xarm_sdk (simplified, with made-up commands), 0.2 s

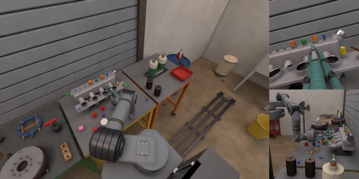R 650 -108 977, 99 1 12, -5 -87 49, 22. Base. Camera 2 122 1715, 52 -40 -76, -61 -79 0
arm.set_servo_cartesian([649.9, -107.9, 976.5, 76.2, -59.8, 102.7])
arm.set_gripper_position(148)
base.move(0.0, 0.0, 0.0)

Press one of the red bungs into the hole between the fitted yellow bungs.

arm.set_servo_cartesian([650.4, -108.8, 982.5, 76.4, -59.9, 102.5])
